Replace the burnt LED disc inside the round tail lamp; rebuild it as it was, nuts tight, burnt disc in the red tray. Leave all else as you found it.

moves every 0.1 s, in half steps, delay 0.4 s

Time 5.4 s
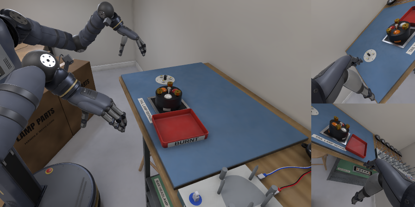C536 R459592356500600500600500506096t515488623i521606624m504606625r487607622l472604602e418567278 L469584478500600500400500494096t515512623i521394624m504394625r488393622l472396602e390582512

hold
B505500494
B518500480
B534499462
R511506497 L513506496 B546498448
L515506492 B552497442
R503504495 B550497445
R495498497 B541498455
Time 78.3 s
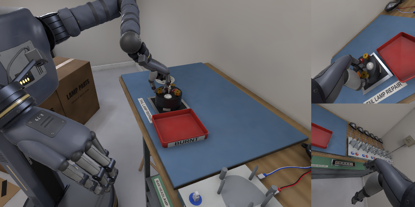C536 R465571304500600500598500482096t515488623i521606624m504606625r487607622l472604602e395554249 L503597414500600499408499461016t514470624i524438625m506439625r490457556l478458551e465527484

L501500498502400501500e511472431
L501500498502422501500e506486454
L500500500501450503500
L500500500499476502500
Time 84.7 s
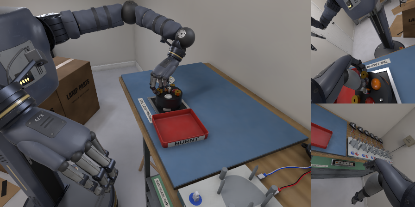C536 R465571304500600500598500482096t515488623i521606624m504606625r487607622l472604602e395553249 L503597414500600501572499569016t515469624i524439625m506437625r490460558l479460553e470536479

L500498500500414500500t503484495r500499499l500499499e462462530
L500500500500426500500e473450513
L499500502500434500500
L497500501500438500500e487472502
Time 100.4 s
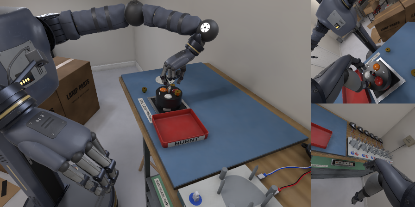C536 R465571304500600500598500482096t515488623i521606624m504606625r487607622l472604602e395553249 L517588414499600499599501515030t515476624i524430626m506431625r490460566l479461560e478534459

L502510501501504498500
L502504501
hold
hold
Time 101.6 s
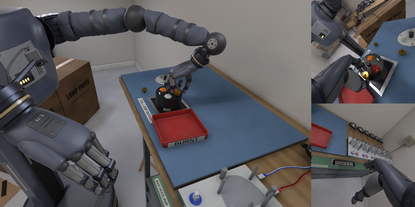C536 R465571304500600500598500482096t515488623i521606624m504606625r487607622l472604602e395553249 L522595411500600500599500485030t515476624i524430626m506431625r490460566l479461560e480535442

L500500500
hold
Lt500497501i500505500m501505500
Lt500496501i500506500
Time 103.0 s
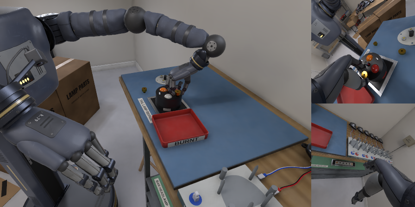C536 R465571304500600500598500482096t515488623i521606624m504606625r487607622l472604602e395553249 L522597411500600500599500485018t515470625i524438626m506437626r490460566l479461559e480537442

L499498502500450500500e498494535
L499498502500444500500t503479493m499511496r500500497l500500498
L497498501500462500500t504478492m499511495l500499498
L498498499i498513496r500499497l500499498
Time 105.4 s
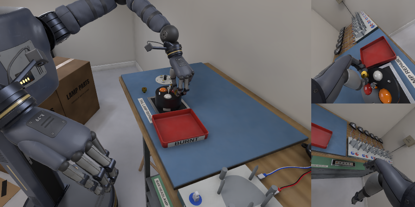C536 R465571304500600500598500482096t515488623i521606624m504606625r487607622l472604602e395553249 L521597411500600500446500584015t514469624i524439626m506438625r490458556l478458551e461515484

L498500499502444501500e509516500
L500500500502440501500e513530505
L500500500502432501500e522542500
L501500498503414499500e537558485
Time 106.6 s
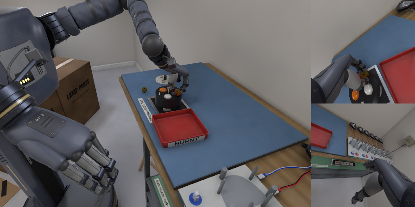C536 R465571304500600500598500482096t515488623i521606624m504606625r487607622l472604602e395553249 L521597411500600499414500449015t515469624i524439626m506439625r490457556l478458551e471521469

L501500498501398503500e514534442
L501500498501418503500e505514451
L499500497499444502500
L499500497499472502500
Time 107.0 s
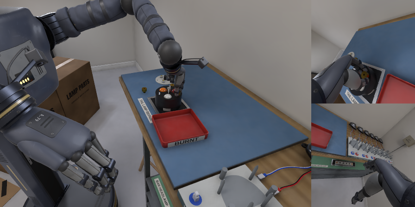C536 R465571304500600500598500482096t515488623i521606624m504606625r487607622l472604602e395553249 L522597411501600499477500403016t515470624i523439626m506439625r490457556l478458551e477523451

hold
hold
hold
Lt502489497i499507498m500505498
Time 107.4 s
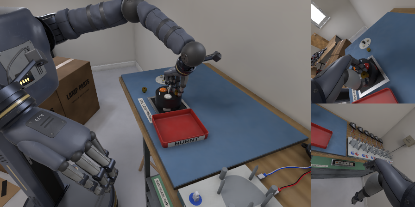C536 R465571304500600500598500482096t515488623i521606624m504606625r487607622l472604602e395554249 L522597411501600500536500407016t515469624i524439626m506439625r490457556l478458551e479527442

L501500498500504500500t500497500i500502500m500501500
L500500500500516500500t500501500i500499500m500499500
L500500500500534500500t500503500i499498500m500498500e495480509
L500500500500566500500t500504499i499497499m500497499
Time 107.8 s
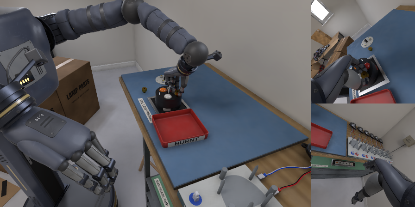C536 R465571304500600500598500482096t515488623i521606624m504606625r487607622l472604602e395553249 L522597411500600500540500408016t516469624i524439626m506439625r490457556l478458551e479528441

L500500500500596500500t500505500i500495500m500495500r500500501l500500501
L497500501500608500500t500502500i500496500r500500503e484462557
L497498501500610500500i500498500m501498500r500501503l501502505
L497498501500610500500r500502507l500501503e476474576
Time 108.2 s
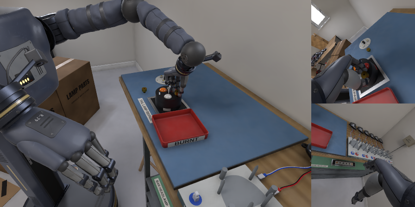C536 R465571304500600500598500482096t515488623i521606624m504606625r487607622l472604602e395553249 L522597411500600500528500404020t516471625i524436626m505436626r490457556l478458551e478526442

L499500502500610500500l501503504
L499502502499610502500t499500500r500500504l501502503
L499500502499610502500r500500502l501501503e466522604
L499498502498610499500r500500502
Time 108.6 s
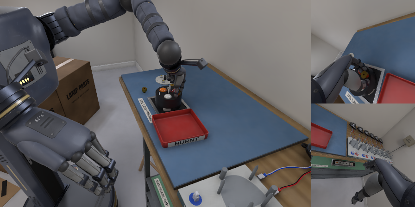C536 R465571304500600500598500482096t515488623i521606624m504606625r487607622l472604602e395553249 L522597410500600500454500411028t516475624i523432626m506432626r490458559l478459553e475519454

L499500502498608499500
L500500500498594499500l500499501e465516563
L502500501498580499500
L502500501500574500500
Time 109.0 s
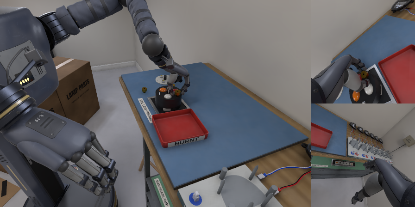C536 R465571304500600500598500482096t515488623i521606624m504606625r487607622l472604602e395553249 L521597410499600500404499473027t515474624i523432626m506432625r490459564l479462558e469519474

L502500501500570500500
L504498502498566499500e495534518
L504500502498564499500e503560515
L502500501500570500500e508578511
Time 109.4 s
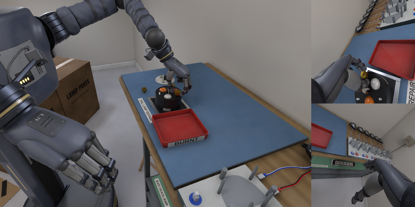C536 R465571304500600500598500482096t515488623i521606624m504606625r487607622l472604602e395553249 L521597411500600501410500543028t515474624i523432626m506432625r490460566l478461559e462523488

L501500503500578500500e515580497
L499502502500584500500
L500502500500594500500
L501500498501604498500
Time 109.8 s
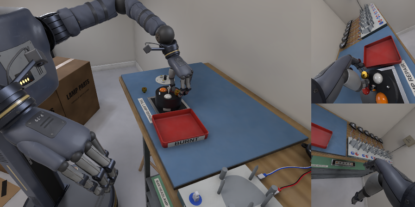C536 R465571304500600500598500482096t515488623i521606624m504606625r487607622l472604602e395553249 L521597411500600500441500581028t515474624i523432626m506432625r490460566l478461559e461530492

L502500496498610499500e552514412
L501500498500612500500
L501498498501612498500
L501500498501612498500e539494383
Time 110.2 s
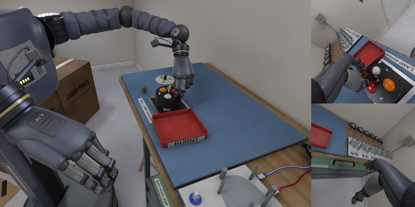C536 R465571304500600500598500482096t515488623i521606624m504606625r487607622l472604602e395553249 L521597411500600501498499600028t515474624i523432626m506432625r490460566l478461559e466543487

L500500500503608499500
L500498500504604497500e519484399
L500498500504590497500e510466420
L501498503504570497500e505456442
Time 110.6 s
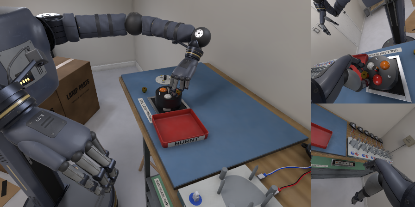C536 R465571304500600500598500482096t515488623i521606624m504606625r487607622l472604602e395553249 L522597411500600499572501570028t515474624i523432626m506432625r490460566l478461559e476546467

L503498504503542499500
L501500503
L501500503501504498500
hold
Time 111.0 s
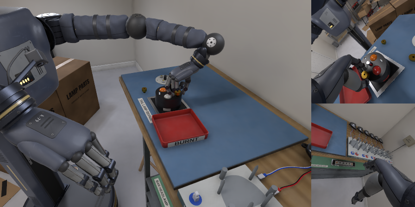C536 R465571304500600500598500482096t515488623i521606624m504606625r487607622l472604602e395553249 L521597410500600499600500503028t515474624i523432626m506432625r490460566l478461559e480543446

hold
L500500500500498500500t500499500i500503500m500502500
Lt500495500i500506500m500505500
L500500500500498500500i500506500m500505500
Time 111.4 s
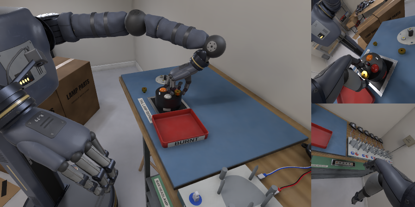C536 R465571304500600500598500482096t515488623i521606624m504606625r487607622l472604602e395553249 L522597411500600500599500484028t515474624i523432626m506432625r490460566l478461559e480539442

L500500500500498500500t500496500i500506500m500505500
L500500500500498500500t500501500i500501499m500505500
L500500500500496500500t500497499i500504498m500502499
L500500500500482500500t501490497i499507498m500503498r500500498l501500499
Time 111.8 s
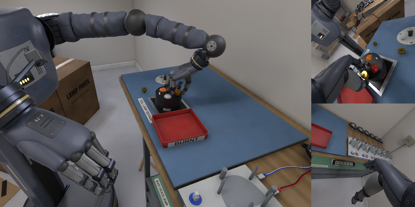C536 R465571304500600500598500482096t515488623i521606624m504606625r487607622l472604602e395553249 L522597411500600500599500484024t515473624i523435626m506434625r490460566l478461559e480539442

L502500501500464500500t501487496i499508498m500504497r500500497l501500497e501498516
L502500501500434500500t502488497m500505498
L500498500500406500500r500500497l501500497
L499498502500392500500t503488497i498509498m499506498r500500497e483492602
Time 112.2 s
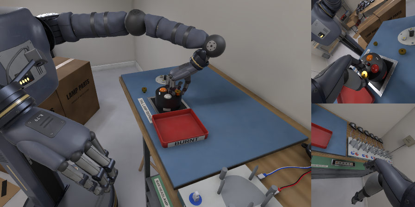C536 R465571304500600500598500482096t515488623i521606624m504606625r487607622l472604602e395553249 L521597411500600500599500486019t515471624i524437626m506438626r490460566l478461559e480539443

L499498502498390499500t503485496i498509497m499506497l500500498
L499498502498390499500t503484495i498510497m499507497r500500497l500500498e463480614
L499498502498390499500l500500498
L497498501498388499500t504484495r500499497l500499498
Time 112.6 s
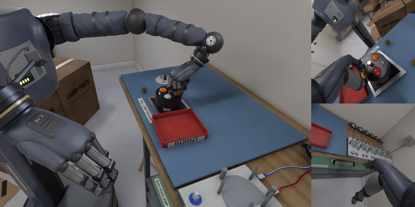C536 R465571304500600500598500482096t515488623i521606624m504606625r487607622l472604602e395553249 L522597411500600501595499531017t514470624i524438626m507438625r490460563l479461556e480540452

L497498501498390499500e448466583
L497498501498402499500
L498498499498416499500r500499499l500499499e465448533
L497498496498426499500
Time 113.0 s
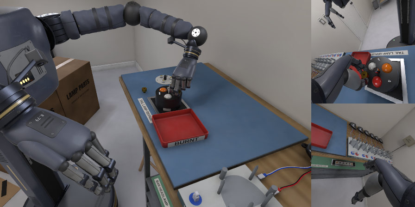C536 R465571304500600500598500482096t515488623i521606624m504606625r487607622l472604602e395553249 L522597411500600501542499591016t514469624i524438626m506439625r490460559l479461553e472536475

L496498498500438500500
L498498499500448500500r500499499l500499499e489432478
L498500499500452500500
L498498499503454499500e494426454
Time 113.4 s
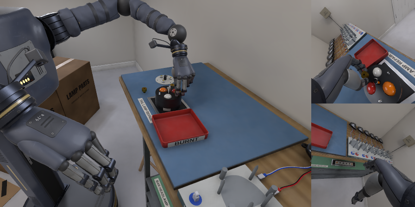C536 R465571304500600500598500482096t515488623i521606624m504606625r487607622l472604602e395553249 L522597411500600501471499596016t514469624i524438626m506439625r490459557l478459552e463528488

L498498499502454501500e498454465
L498500499502452501500e500480482
L498500499500450500500e505504496
L498500499500448500500e510520503
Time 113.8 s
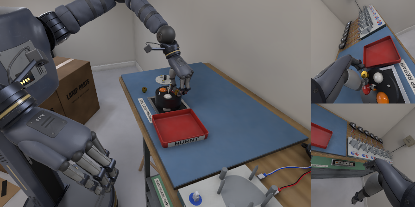C536 R465571304500600500598500482096t515488623i521606624m504606625r487607622l472604602e395553249 L522597411500600500435500576016t514469624i524438626m506439625r490458556l478458551e460514484

L498500499502442501500e516534504
L499500497503422499500e531550493
L499500497503400499500e544564476
L499500497500390500500
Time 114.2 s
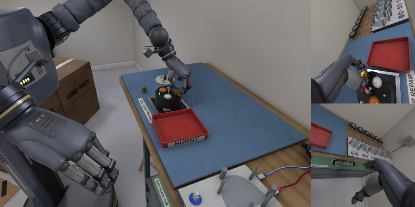C536 R465571304500600500598500482096t515488623i521606624m504606625r487607622l472604602e395553249 L521597411499600500413500549016t514469624i524438626m506439625r490458556l478458551e460508480

L499500497502388501500
L499498497504388502500t505484495i498511496r499499500
L501500498502388501500
L501500498502388501500e527512410
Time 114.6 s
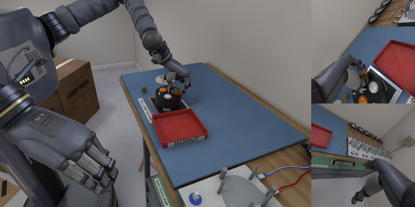C536 R465571304500600500598500482096t515488623i521606624m504606625r487607622l472604602e395553249 L521597411500600500400500495016t514469624i524438626m506439625r490458556l478458551e466518478

L501498498502388501500e521512412
L501498498501388503500
L501500498501394503500
L499500497501416503500e509522453
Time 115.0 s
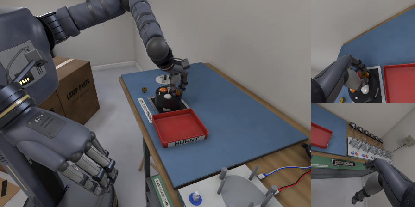C536 R465571304500600500598500482096t515488623i521606624m504606625r487607622l472604602e395553249 L521597411500600499436499423016t514469624i524438625m506439625r490457556l478458551e474522461

L499498497501442503500e502502461
L499498497499470502500
L501500498500490500500
L500500500
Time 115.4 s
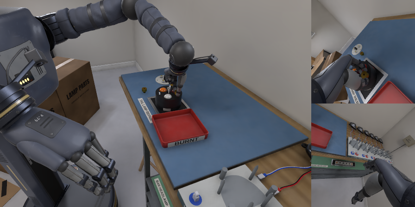C536 R465571304500600500598500482096t515488623i521606624m504606625r487607622l472604602e395553249 L522597411501600500511499401016t514469624i524438625m506439625r490457556l478458551e478527446

hold
Lt504488497i499508498m500504499
Lt501497499i500502499m500501499
L500500500499506502500t500501500i500499500m500499500
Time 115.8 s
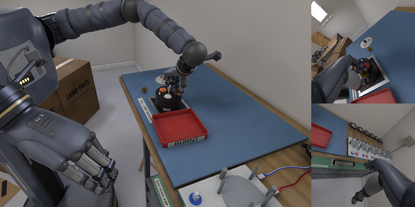C536 R465571304500600500598500482096t515488623i521606624m504606625r487607622l472604602e395553249 L522597411501600500537500407016t514469624i524438626m506439625r490457556l478458551e479527442

L500500500499518502500t500502500i500498500m500498500
L500500500500538500500t500503500i499497500m500497500
L498500499500570500500t500503500i500497500m500497500e491470527
L498500499500596500500t500502500i500498500
L497498501500608500500m500499500e481460558
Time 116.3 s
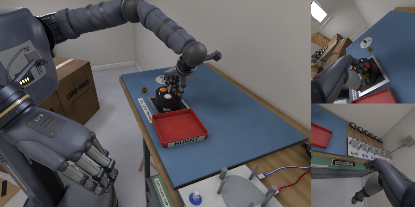C536 R465571304500600500598500482096t515488623i521606624m504606625r487607622l472604602e395553249 L522597411500600500536500407018t514470624i524436626m506438625r490457556l478458551e479527442

L499498502500610500500
L499498502500610500500i500499500m500498500r500500503l500501501e475474579
L499502502500610500500r500502506l501502505
L497500501500610500500r500501503l500502504e469512603
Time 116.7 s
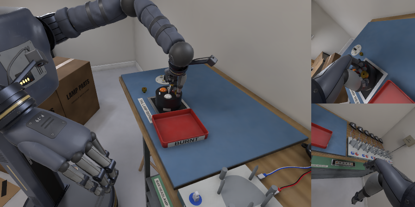C536 R465571304500600500598500482096t515488623i521606624m504606625r487607622l472604602e395553249 L522597410500600500488500401025t514473624i524433626m506434625r490457556l478458551e477522447

L497500501498610499500t501501500m501499500r500502505l501502504
L499500502498610499500l501502503
L501500503500606500500l501501503
L502498501500592500500r500500502e468514558
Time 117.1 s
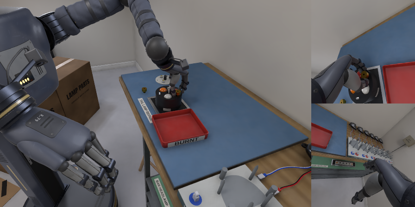C536 R465571304500600500598500482096t515488623i521606624m504606625r487607622l472604602e395553249 L522597411500600500419500441026t514474624i524432626m506433625r490458559l478459552e472516464

L502500501497578501500r500500502l500500501
L502500501497572501500l500500501
L504500502500568500500
L504498502500566500500l501499501e500548518
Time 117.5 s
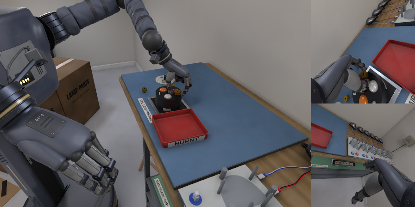C536 R465571304500600500598500482096t515488623i521606624m504606625r487607622l472604602e395553249 L521597411500600501402500518028t515474624i524432626m507432625r490460564l479462557e464522484

L502500501500566500500e506572514
L501502503498570499500
L501500503498576499500
L500500500500580500500
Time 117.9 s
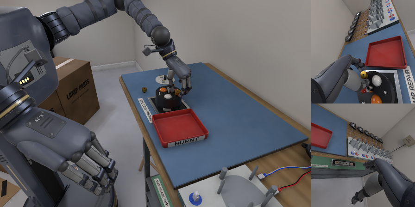C536 R465571304500600500598500482096t515488623i521606624m504606625r487607622l472604602e395553249 L521597411500600501426499567028t515474624i524432626m507432625r490460566l478462559e460525490

L499500497501590498500
L501502498501602498500
L501502498500610500500e551518411
L501500498500612500500
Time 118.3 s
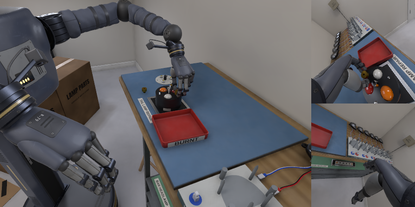C536 R465571304500600500598500482096t515488623i521606624m504606625r487607622l472604602e395553249 L522597411500600500469500595028t515474624i524432626m507432625r490460566l479461559e462538491

L501500498500612500500e544500385
L500502500501612498500
L500500500503610499500
L500500500503604499500e518486397
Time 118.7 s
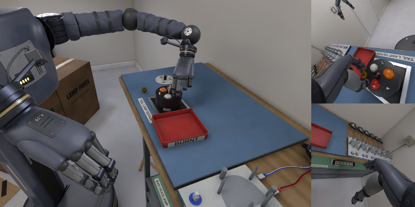C536 R465571304500600500598500482096t515488623i521606624m504606625r487607622l472604602e395553249 L521597411500600500539500592028t515474624i524432626m507432625r490460566l479461559e472544478

L500500500504590497500e509466421
L502496501504572497500e504462441
L501498503503546499500
L501498503501520498500
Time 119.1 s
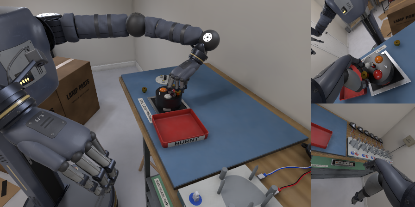C536 R465571304500600500598500482096t515488623i521606624m504606625r487607622l472604602e395553249 L521597411500600499594501534028t515474624i524432626m507432625r490460566l479461559e479545454

hold
hold
Li500502499
Lt500497500i500507499m500504500
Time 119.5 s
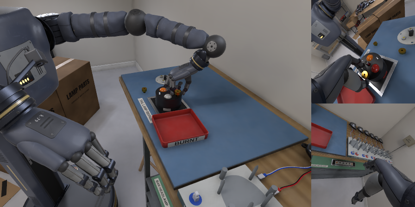C536 R465571304500600500598500482096t515488623i521606624m504606625r487607622l472604602e395553249 L521597410500600500598500482028t515474624i524432626m507432625r490460566l479461559e480539442

Li500505500
L500502500500498500500t500497500i500504500m500504500
Lt500497500i500499500m500505500
L500500500500498500500t500502500
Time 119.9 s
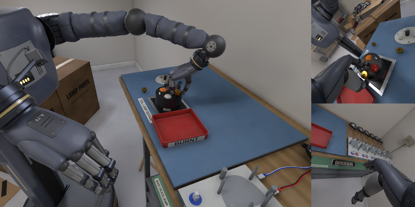C536 R465571304500600500598500482096t515488623i521606624m504606625r487607622l472604602e395553249 L522597411500600500598499480027t515474624i524433625m507432625r490460566l479461559e480538442

L500500500500494500500t500501500i500501500m499500500
L500500500500482500500t500494499i499504500m499502499r500500499e500494504
L500500500500466500500t501488498i499507499m500505498r500500497l500500497
L501500503500434500500t501493499i499504499m500503499
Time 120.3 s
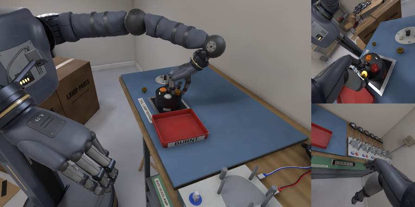C536 R465571304500600500598500482096t515488623i521606624m504606625r487607622l472604602e395553249 L522597411500600500598499480020t515472624i524436625m507437625r490460566l479461559e480539442

L501500503500406500500t501493498i499504498m500504498r500500497
L499500502499392502500t502491498i499505498m500505498r500500497l501499498e483492597
L499500502497390501500t502489497i499506498l501499498
L499498502498388499500t502487496i499506498m500506497r500500497l501499498
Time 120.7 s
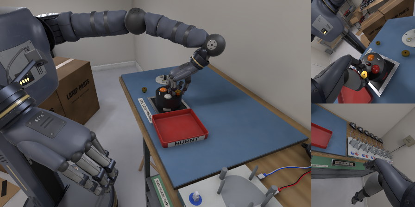C536 R465571304500600500598500482096t515488623i521606624m504606625r487607622l472604602e395553249 L522597410501600500600499500018t515471624i524438626m506438625r490460564l479461558e480538443

L499498502500388500500t503486496i499507498m499507497l500500498e455482612
L497498501500390500500t503485496r500499497l500500498e448468599
L497498501498390499500t503486496i498508498l500500498
L497498501498398499500r500499498l500499498e450458566
